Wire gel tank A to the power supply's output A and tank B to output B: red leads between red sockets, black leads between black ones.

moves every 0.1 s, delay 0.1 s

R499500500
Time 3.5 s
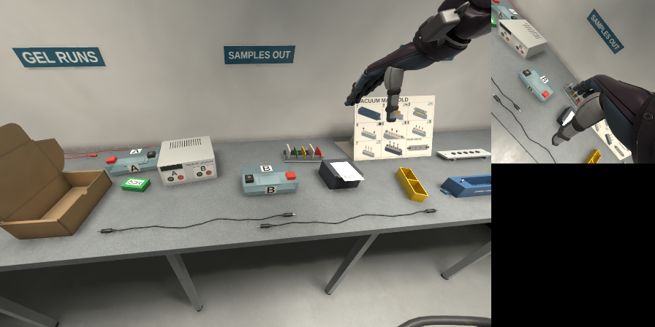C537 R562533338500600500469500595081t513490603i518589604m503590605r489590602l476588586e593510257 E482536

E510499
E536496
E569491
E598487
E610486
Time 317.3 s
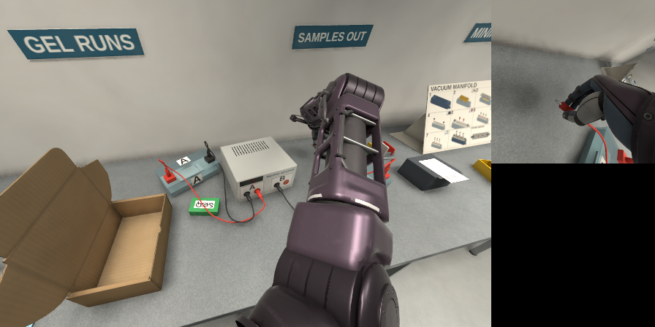C541 R576607402510599487574502567008t513527605i520548606m506548605r491535547l482535543e548535330 E450540

R489461476494507512500i499493497m499495498r500501500
R482471462494507514500e512464477
R476485451494507514500
R474495443494507513500
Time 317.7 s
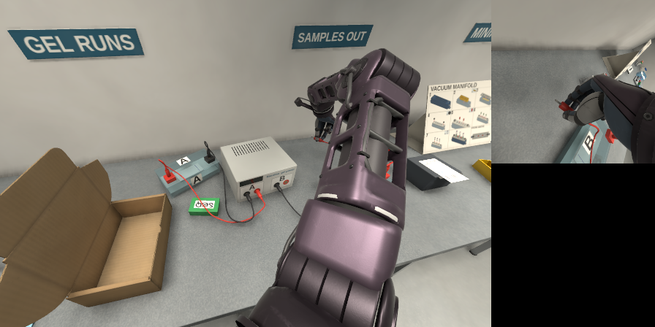C541 R570595393493598481578518560008t513527605i520547605m505548606r491536547l482535542e552526324 E450540

R474498441493508513500
R476499441493507513500
R478501441493507513500e511474469
R481501440494507512500
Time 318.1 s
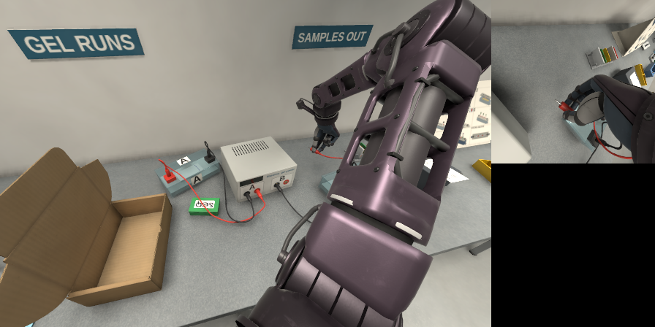C541 R561594372475593475578535551008t513527605i521547605m505548606r491536547l482535542e556512312 E450540

R483502439494508512500
R484502438494507513500e525491461
R486505438493507513500e535501459
R488513440493507514500e535508464
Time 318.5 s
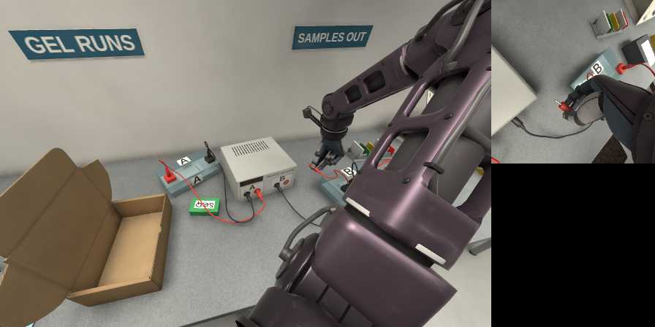C541 R554594349458586472576551541008t513527605i521547605m505548606r491536547l482535542e562504299 E450540

R489524445493508514500
R490540456493508514500
R492549469493507513500
R495547480494505511500
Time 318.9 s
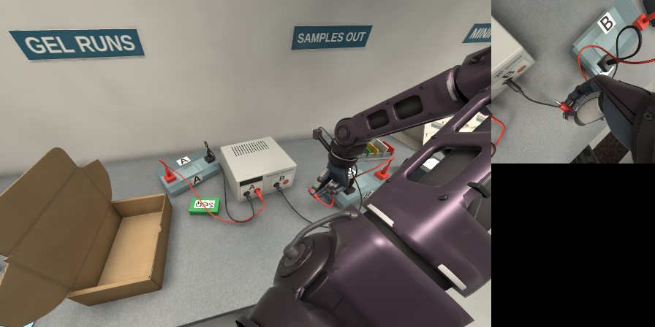C541 R550604331440575471569567529008t512527605i521547605m505548606r491536547l482535542e572507289 E450540

R497537487496504508500
R498520493
R498508497
R499501499500500500500
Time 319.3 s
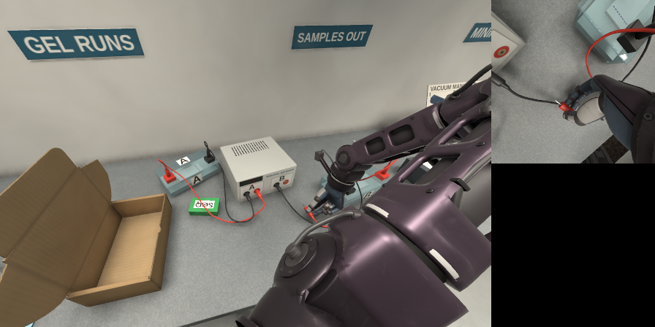C541 R548617326432567470563574523008t512527605i521547605m505548606r491536547l482535542e577516293 E450540

R499500500
hold
hold
hold
hold
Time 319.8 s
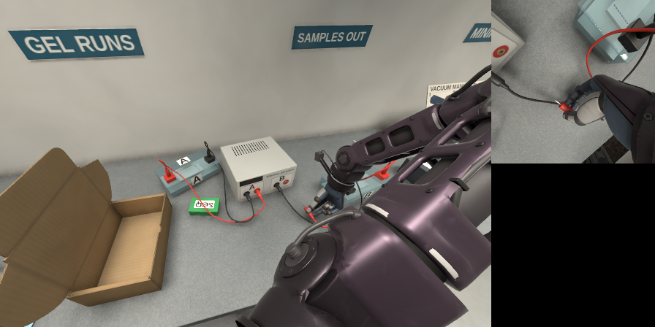C541 R549617326432567470563574523008t512527605i521547605m505548606r491536547l482535542e578517293 E450540

R499499501
hold
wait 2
R496500506
R493500514499500499500
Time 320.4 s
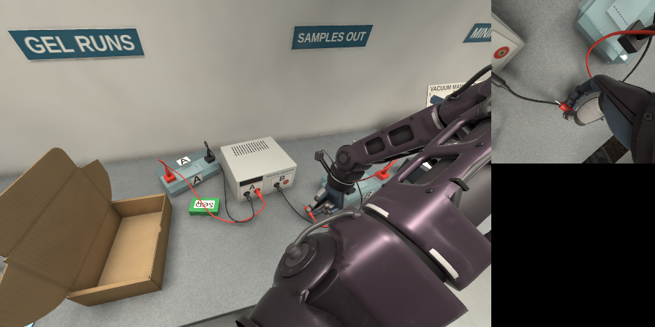C541 R549617326432567470563574523008t512527605i521547605m505548606r491536547l482535542e578517293 E450540

R490500524498500499500
R488500531498501499500
R487500535498501499500
R487500535498500499500
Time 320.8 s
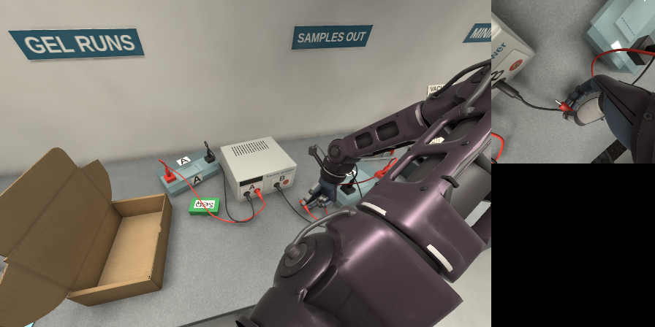C541 R546617334432567469564574521008t512527605i521547605m505548606r491536547l482535542e577520298 E450540

R489501530
R491503522
R494503515
R495503509
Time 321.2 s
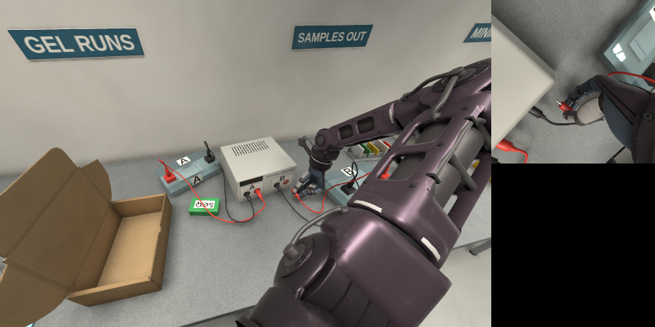C541 R542617345433567467564574520008t512527605i521547605m505548606r491536547l482535542e575526306 E450540

hold
R498501501
hold
Rt503514495i498492497
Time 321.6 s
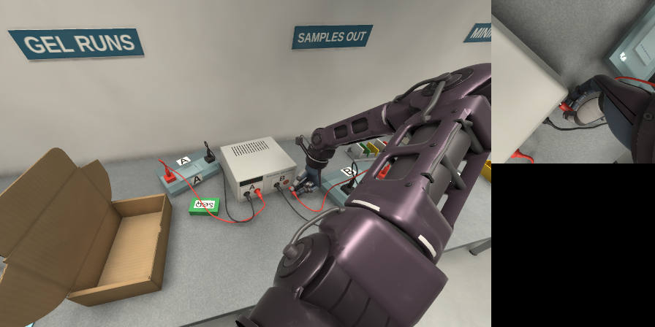C541 R541618348433567468564574520008t513527605i521547605m505548606r491536547l482535542e574528308 E450540

hold
hold
R498498503
R497497507
